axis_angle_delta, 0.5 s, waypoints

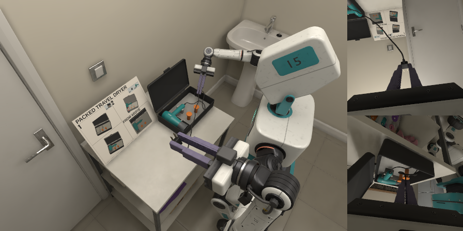R 487 -233 104, -13 79 -60, -99 -16 0, 3. L 335 451 603, 95 -19 -24, 20 98 1, 23. Base. Camera 220 748 1106, 26 -57 -78, -90 -43 2

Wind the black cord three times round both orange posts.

right position: 0.0 0.0 0.0; gripper: 0.0
left position: 0.0 0.0 0.0; rotation: 0.03 -0.55 0.83 0.2; gripper: 0.0
base: 0.0 0.0 0.0
